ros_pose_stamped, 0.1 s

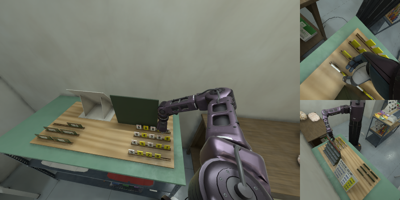R 405 -382 95, 39 -39 -83, -59 58 -56, 19, tips 13 24 105, 20 55 106, 5 55 106, -8 34 55, -18 33 50. Base. Camera 120 -54 682, 63 -46 -63, -59 -81 0
pose: {position: {x: 0.4054, y: -0.3825, z: 0.0949}, orientation: {x: -0.368, y: 0.883, z: -0.269, w: 0.110}}
gripper: {position: 0.0185}
thumb: {thumb_x: 0.0128, thumb_y: 0.0236, thumb_z: 0.1050}
index: {index_x: 0.0199, index_y: 0.0549, index_z: 0.1058}
middle: {middle_x: 0.0053, middle_y: 0.0546, middle_z: 0.1056}
ring: {ring_x: -0.0080, ring_y: 0.0340, ring_z: 0.0554}
little: {little_x: -0.0178, little_y: 0.0328, little_z: 0.0498}
base: {forward: 0.0000, left: 0.0000, turn_left: 0.000}

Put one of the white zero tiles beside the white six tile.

pose: {position: {x: 0.4031, y: -0.3844, z: 0.0946}, orientation: {x: -0.367, y: 0.884, z: -0.268, w: 0.110}}
gripper: {position: 0.0184}
thumb: {thumb_x: 0.0130, thumb_y: 0.0241, thumb_z: 0.1049}
index: {index_x: 0.0199, index_y: 0.0544, index_z: 0.1053}
middle: {middle_x: 0.0053, middle_y: 0.0546, middle_z: 0.1055}
ring: {ring_x: -0.0081, ring_y: 0.0333, ring_z: 0.0548}
little: {little_x: -0.0176, little_y: 0.0329, little_z: 0.0497}
base: {forward: 0.0077, left: 0.0076, turn_left: -0.001}
